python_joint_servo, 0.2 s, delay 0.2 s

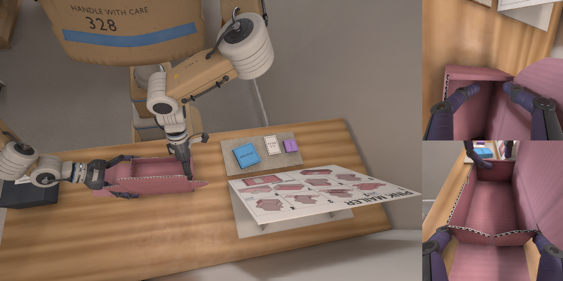R joints 56 33 -80 75 -37 20 128, 428 -73 38, 6 82 -57, 100 -7 1, 109, tips 0 -64 147, 0 62 149. L joints 97 -2 -121 95 -67 -24 18, 449 102 76, 47 9 -88, 87 15 48, 36, tips 0 24 146, 0 -28 146. Torso joints 565. Base. Camera 618 104 754, -37 13 -92, 16 98 7
right.servo_j([0.974, 0.581, -1.403, 1.312, -0.652, 0.345, 2.230])
right.gripper.move(0.109)
right.move_thumb(0.000, -0.064, 0.147)
right.move_index(0.000, 0.062, 0.149)
left.servo_j([1.688, -0.037, -2.107, 1.652, -1.173, -0.414, 0.307])
left.gripper.move(0.036)
left.move_thumb(0.000, 0.024, 0.146)
left.move_index(0.000, -0.028, 0.146)
torso.move(0.565)
base.move(0.000, 0.000, 0.000)

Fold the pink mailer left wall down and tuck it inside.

right.servo_j([0.980, 0.581, -1.406, 1.308, -0.658, 0.350, 2.228])
right.gripper.move(0.094)
right.move_thumb(0.000, -0.048, 0.149)
right.move_index(0.000, 0.036, 0.151)
left.servo_j([1.690, 0.053, -2.104, 1.721, -1.062, -0.463, 0.215])
left.gripper.move(0.024)
left.move_thumb(0.000, 0.017, 0.146)
left.move_index(0.000, -0.019, 0.146)
